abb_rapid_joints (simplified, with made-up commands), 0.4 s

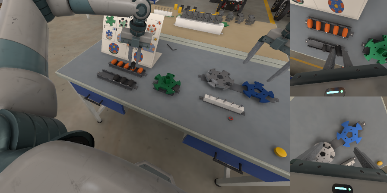R joints 101 26 -101 57 -79 90 -106, 778 -252 137, 0 0 -100, -70 -72 0, 128. L joints 109 49 -108 108 99 -93 78, 562 326 122, -7 16 -98, 37 -91 -18, 25. Torso joints 608. Base. Camera 123 34 524, 54 27 -80, 45 -89 0
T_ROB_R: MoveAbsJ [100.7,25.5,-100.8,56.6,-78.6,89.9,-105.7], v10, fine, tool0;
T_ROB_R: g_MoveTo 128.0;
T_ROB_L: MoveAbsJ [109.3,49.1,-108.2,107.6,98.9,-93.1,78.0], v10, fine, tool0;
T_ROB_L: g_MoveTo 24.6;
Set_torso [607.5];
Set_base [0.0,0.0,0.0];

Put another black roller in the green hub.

T_ROB_R: MoveAbsJ [100.7,25.6,-100.8,56.7,-78.6,89.9,-105.6], v10, fine, tool0;
T_ROB_L: MoveAbsJ [107.5,28.1,-108.0,91.1,107.3,-96.7,96.5], v300, fine, tool0;
T_ROB_L: g_MoveTo 0.1;
